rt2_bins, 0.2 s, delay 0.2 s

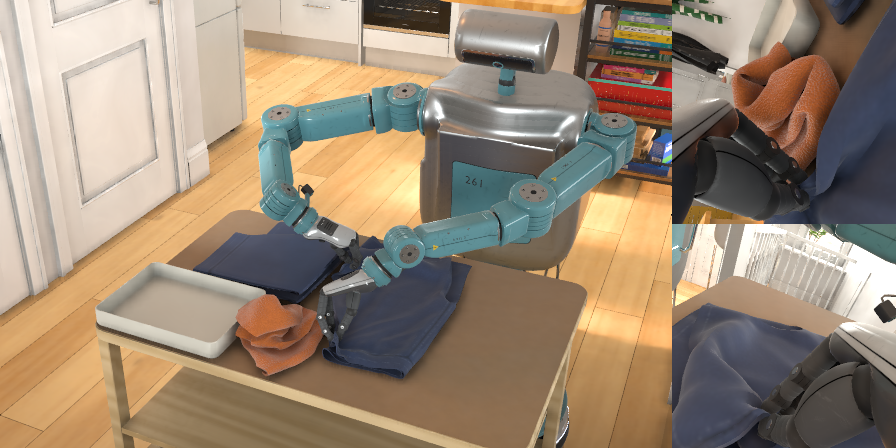R 419 -233 843, -35 25 -90, 17 97 20, 0, tips 14 34 124, 21 47 124, 4 46 125. L 677 -162 836, 44 1 -90, -28 95 -13, 0, tips 15 -37 126, 23 -51 126, 5 -50 127. Base. Camera 1942 439 1829, -80 -38 -47, -43 91 0

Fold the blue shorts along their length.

0 118 125 128 129 130 128 255 128 128 128 128 128 128 128 128 128 128 128 128 128 128 128 255 128 128 128 128 128 128 128 128 128 128 128 128
